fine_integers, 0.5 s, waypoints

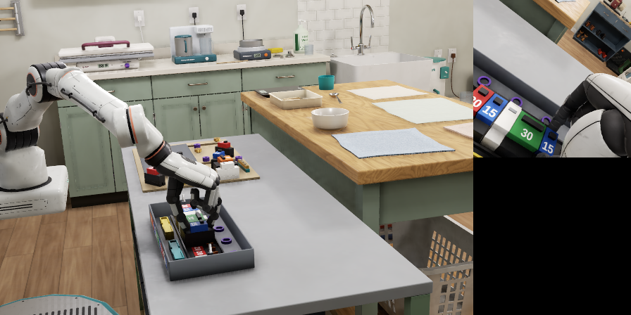R 523 -610 69, 1 2 -100, 100 2 1, 20, tips 21 39 176, 21 96 177, 9 64 89, -14 60 80, -31 59 73. Base. Camera 334 -1938 605, 21 94 -27, 97 -23 -5
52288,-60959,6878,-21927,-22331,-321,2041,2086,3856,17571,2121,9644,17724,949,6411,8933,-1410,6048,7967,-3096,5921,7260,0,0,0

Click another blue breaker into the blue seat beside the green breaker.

52243,-60947,6805,-21952,-22345,-353,2412,2079,3575,17575,2088,9983,17733,950,6352,8966,-1449,6007,7987,-3030,5893,7317,2,-1,0
